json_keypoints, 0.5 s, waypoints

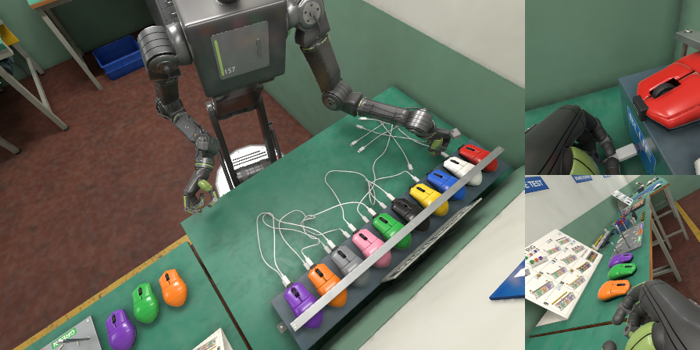R 408 -259 106, 92 16 -35, 17 -99 -1, 10, tips 17 29 107, 18 65 108, 6 43 74, -10 40 66, -22 39 59. L 480 603 26, 45 14 -88, 28 -96 -1, 0, tips 18 -38 105, 19 -52 107, 6 -43 67, -10 -40 60, -21 -40 54. Base. Camera 754 -159 855, -47 13 -87, 36 93 -5
{"right": {"points": [296.9, -278.5, 147.5, 405.1, -244.2, 105.6, 410.2, -273.7, 105.4], "thumb": [17.5, 29.1, 106.6], "index": [17.6, 64.8, 107.7], "middle": [5.8, 43.2, 73.7], "ring": [-10.0, 39.8, 66.4], "little": [-21.5, 38.7, 59.5]}, "left": {"points": [426.2, 586.3, 131.9, 482.5, 593.3, 25.7, 476.8, 612.5, 25.9], "thumb": [17.7, -38.1, 104.7], "index": [19.4, -52.3, 107.1], "middle": [6.4, -43.3, 67.5], "ring": [-9.8, -40.2, 59.6], "little": [-21.1, -40.4, 54.1]}, "base": [0.0, 0.0, 0.000]}

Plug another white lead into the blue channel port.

{"right": {"points": [295.1, -278.9, 148.2, 403.2, -244.4, 106.3, 408.4, -274.2, 106.1], "thumb": [17.4, 28.5, 106.0], "index": [17.6, 64.4, 107.6], "middle": [5.7, 43.3, 73.9], "ring": [-10.0, 39.8, 66.5], "little": [-21.3, 38.8, 59.4]}, "left": {"points": [441.5, 586.4, 136.3, 497.8, 596.3, 30.3, 491.4, 615.3, 30.6], "thumb": [19.5, -52.4, 96.7], "index": [22.3, -37.6, 97.3], "middle": [6.4, -43.3, 64.5], "ring": [-9.8, -41.6, 56.7], "little": [-21.4, -41.7, 51.4]}, "base": [-0.3, -0.1, 0.002]}
